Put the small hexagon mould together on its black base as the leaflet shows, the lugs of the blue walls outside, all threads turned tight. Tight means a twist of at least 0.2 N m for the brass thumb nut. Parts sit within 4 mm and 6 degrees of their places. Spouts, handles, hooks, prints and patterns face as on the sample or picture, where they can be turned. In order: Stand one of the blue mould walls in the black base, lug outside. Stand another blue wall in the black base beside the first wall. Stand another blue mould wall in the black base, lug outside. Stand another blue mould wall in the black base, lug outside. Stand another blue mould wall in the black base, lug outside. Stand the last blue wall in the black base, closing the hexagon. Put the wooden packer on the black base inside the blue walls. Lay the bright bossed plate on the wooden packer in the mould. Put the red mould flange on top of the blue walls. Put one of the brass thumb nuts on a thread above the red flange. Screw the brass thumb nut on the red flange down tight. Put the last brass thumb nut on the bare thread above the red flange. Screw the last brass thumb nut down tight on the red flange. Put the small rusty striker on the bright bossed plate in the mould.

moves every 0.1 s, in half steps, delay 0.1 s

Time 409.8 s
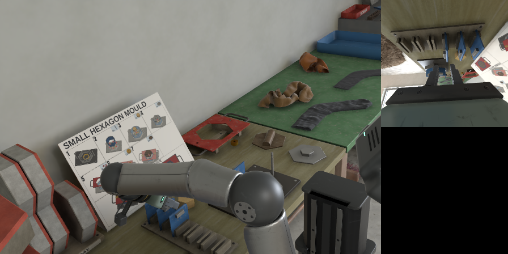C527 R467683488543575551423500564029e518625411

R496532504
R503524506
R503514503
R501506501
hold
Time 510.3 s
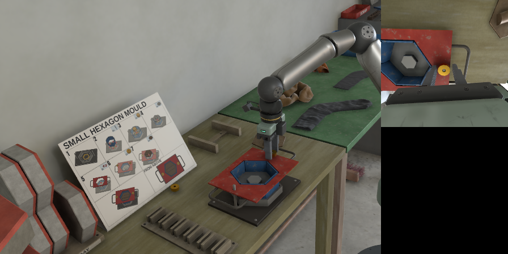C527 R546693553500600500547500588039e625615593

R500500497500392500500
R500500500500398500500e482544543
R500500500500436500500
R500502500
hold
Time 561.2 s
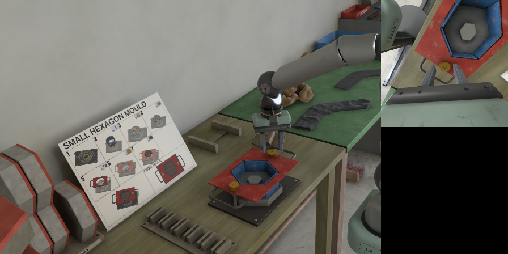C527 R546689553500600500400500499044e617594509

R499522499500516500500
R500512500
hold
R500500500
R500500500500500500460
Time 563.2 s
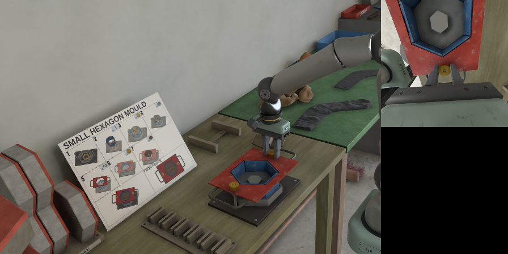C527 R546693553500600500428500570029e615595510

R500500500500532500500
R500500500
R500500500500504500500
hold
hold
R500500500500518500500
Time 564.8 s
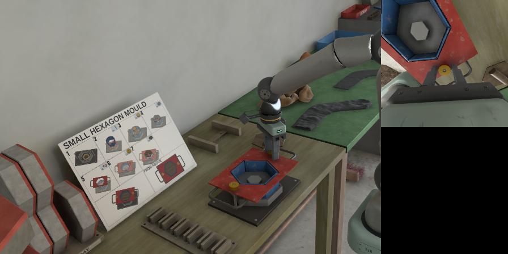C527 R546693553500600500468500595039e615595510

R501462504500498500511
R506460527502492496500
R508470551503486489500
R509486561507480483500
R509500561510474481500e474506537
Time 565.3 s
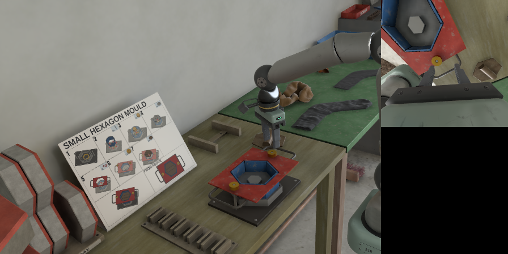C527 R547684560505600502460500592050e615595511

R511508563510472481500
R512512564511474482500
R508514560514472482500
R508514560514472482500
R509514561514474482500
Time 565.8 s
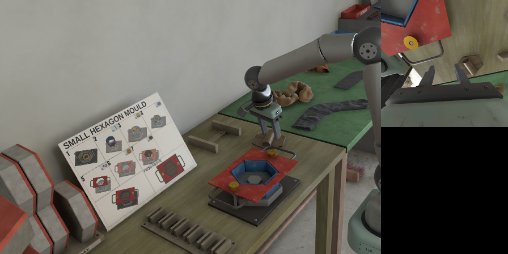C527 R550687577520597516438500578050e608597520

R509516561515474484500
R506516561516472485500
R506518561518472487500
R505518560518474487500
R505518560518474487500
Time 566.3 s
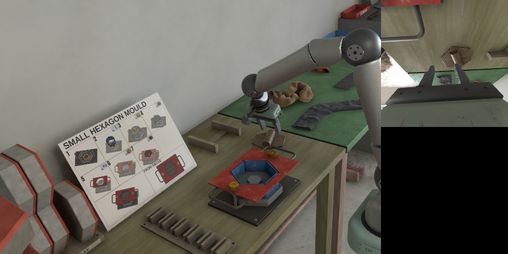C527 R552692595527589536420500560050e602599526

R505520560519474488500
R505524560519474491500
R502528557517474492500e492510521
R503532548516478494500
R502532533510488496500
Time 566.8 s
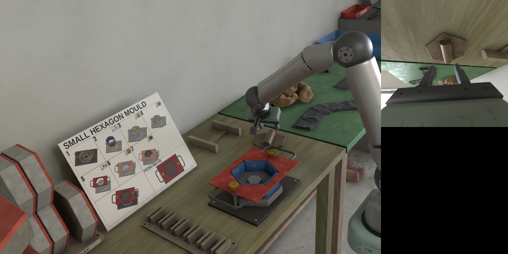C527 R553699611524579557408501539050e599602531

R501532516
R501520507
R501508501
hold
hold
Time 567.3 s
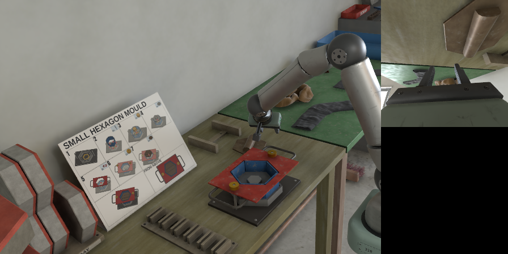C527 R553704614523577560407500535050e596604534

hold
hold
R484492491499500501500
R463482480497498503500
R442478466494498503500
R427480458491498502500
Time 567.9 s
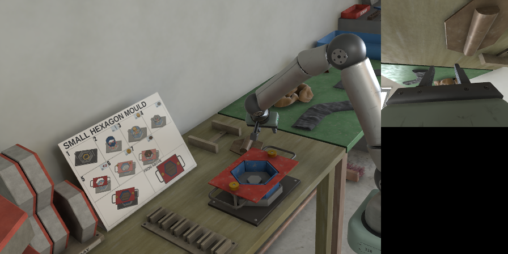C527 R549702612522578559406500535050e595604533

R420490456491498502500e476512506
R426502462493498504500e472516511
R453518480e475516514
R480528496e479512513
R496522504
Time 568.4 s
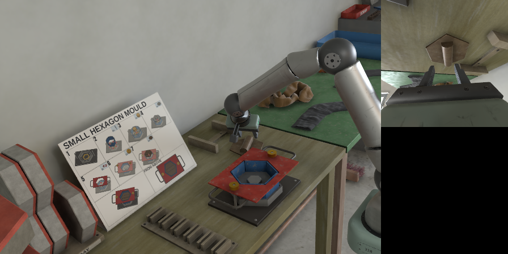C527 R531701602519582554406500534050e589607534

R500510503
hold
hold
R500500500
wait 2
R494510503499498499500
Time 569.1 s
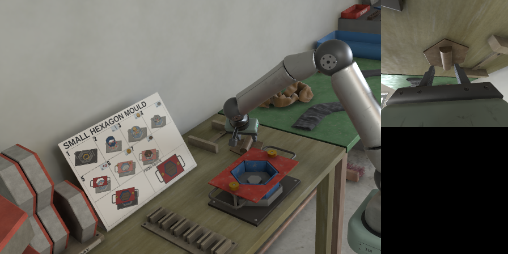C527 R531704603519582554406500534050e587608536

R490520507
R494526514
R502524517499500501500
R506524516
R505518512
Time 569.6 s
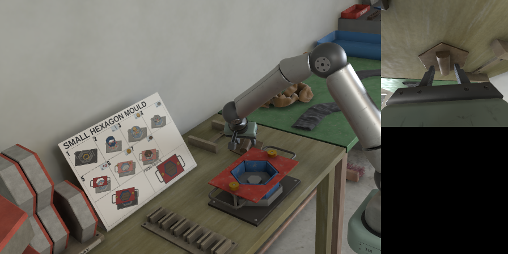C527 R530710606519582554406500533050e585610538

R501510507
R500504503
hold
R500500500500500500460
R500500500500500500460
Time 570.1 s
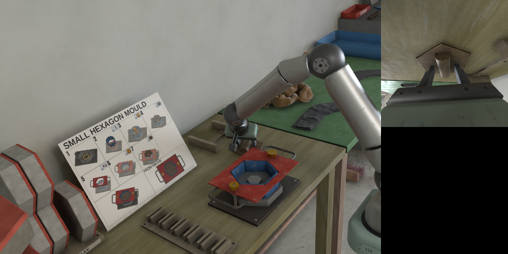C527 R530712607519582554406500533050e584611540

R500500500500500500460
R500500500500500500490
R500500500500500500490
R500500500500500500490
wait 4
R500478497
R499454496
R498432489503492500500
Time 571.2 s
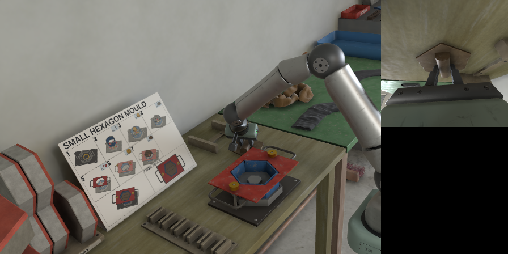C527 R530711607519583553406501533029e584611539

R497424479503482500500
R497438476500472500500
R497460479500466500500e544474477
R497474479500464500500
R497472476501462499500
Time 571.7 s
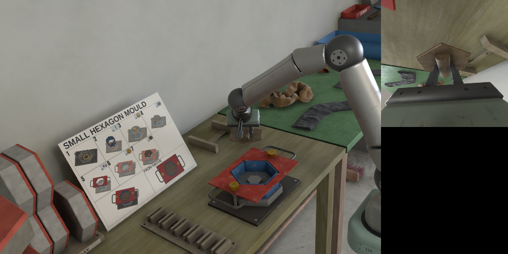C527 R530696602508583556401500514029e594603532

R496474474503462500500
R496476474501464501500
R496476471500464500500
R497478470500464500500
R496480469500464500500
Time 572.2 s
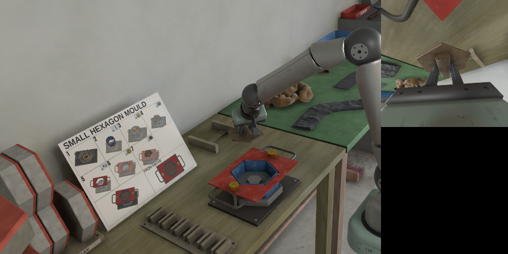C527 R528691595487582555403500477029e605598524

R497480470501464499500
R498482467501464499500
R498482467501464501500
R498484467501464501500
R498484464500464500500
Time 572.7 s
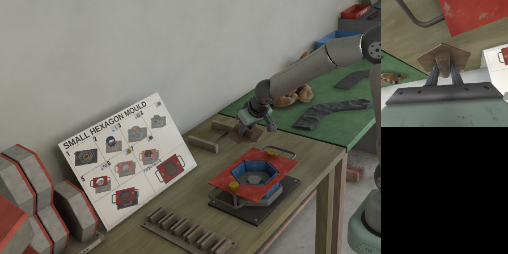C527 R527687587469582548416500445029e613595516

R498486464500462500500
R499486466500462500500
R499486466501464499500
R498486464503464500500
R499488466501462501500
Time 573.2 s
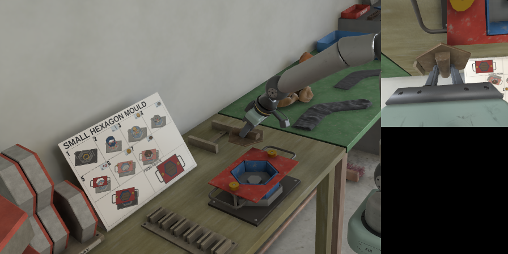C527 R526684577455583533441500419029e618594509

R501488465500462500500
R499488463500462500500
R501488462500462500500
R502488463500464500500
R502488463501464501500
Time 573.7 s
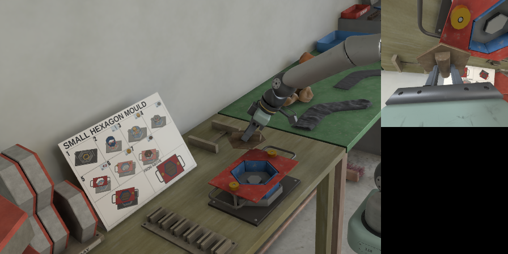C527 R526682567445582515473500404029e620594506

R501488465501462501500
R502490463500462500500
R503490465500464500500
R503490465500464500500
R502490463500464500500
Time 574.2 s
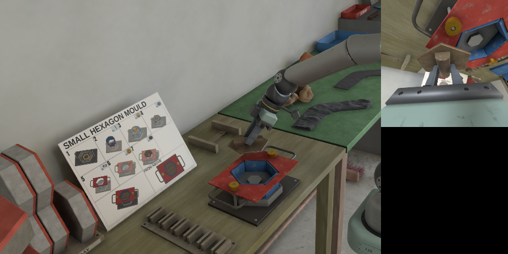C527 R526680557444582495508500400029e621594505

R502490463500462500500
R505492463501462501500
R505494463501464501500
R505494463500464500500
R503496465499464501500
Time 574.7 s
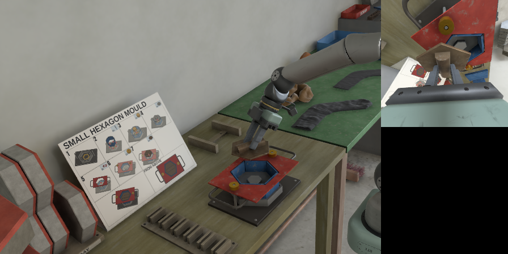C527 R527679546449583476543501410029e620594507

R505498463499464501500
R506502462500464500500
R505514461500468500500
R505524461500474500500
R504530472499484501500
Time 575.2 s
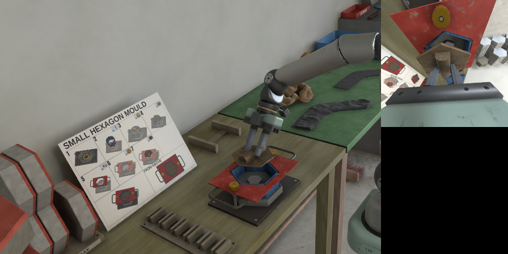C527 R528681536460583460571500429029e617594510

R502532487
R501520499
R503504500
R501496501
hold
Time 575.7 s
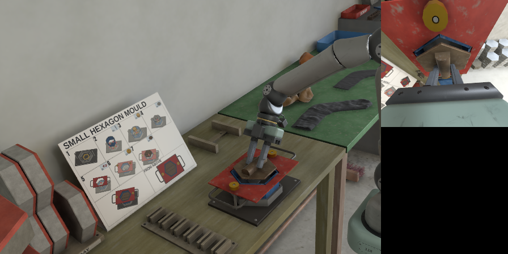C527 R529688532463582457576500434029e615595512

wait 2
R500502500
R497510500500498500500
R499512499
R500510500
R501514501
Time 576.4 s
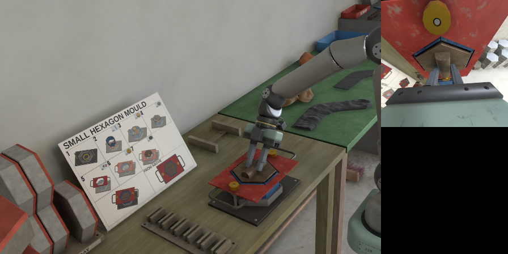C527 R528691532463582457576500435029e614595513

R501520501499500501500
R501520499
R500518500
R501512501
R501506501
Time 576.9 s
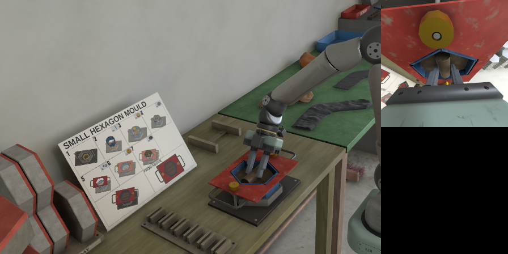C527 R528697532463582457576500435029e611596516

hold
hold
R501502499500500500511
hold
hold
hold
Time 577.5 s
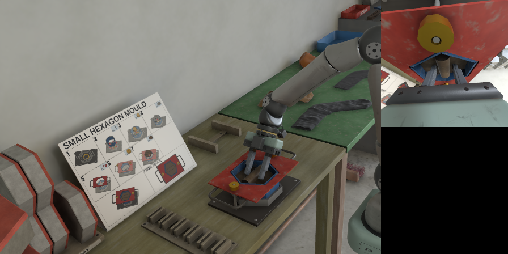C527 R528697532463582456576500435040e611596517

R500490500
R500470500
R500444500
R503418500
R517408492
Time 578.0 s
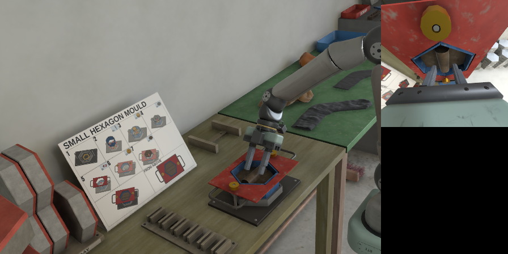C527 R528691532463582457576500435040e613595514

R540410485
R559418479
R574430474
R579442472e558508421
R581448473e551514422
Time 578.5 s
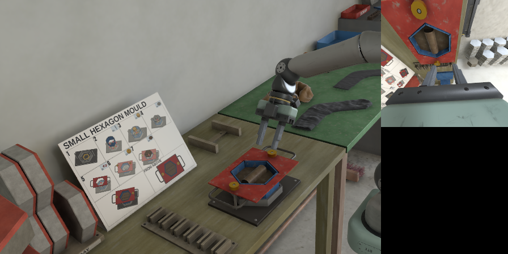C527 R541668527463582457576501435040e629594497

R568460477
R549472483
R527484492
R511494498
hold
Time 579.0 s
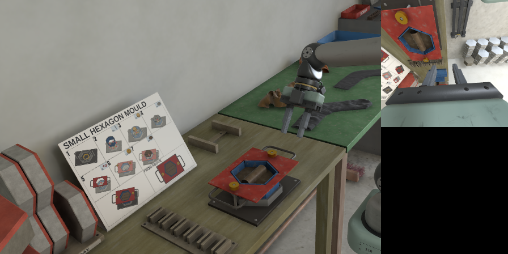C527 R556658522463582457576501435040e639597482

hold
hold
hold
hold
hold
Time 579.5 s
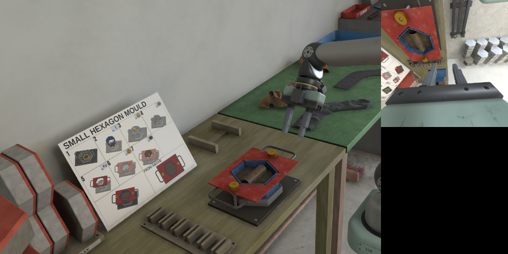C527 R557658522463582457576500435040e639597482

hold
hold
hold
hold
hold
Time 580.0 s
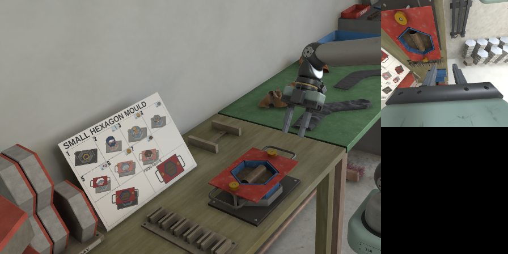C527 R557658522463582456576500435040e639597482

done
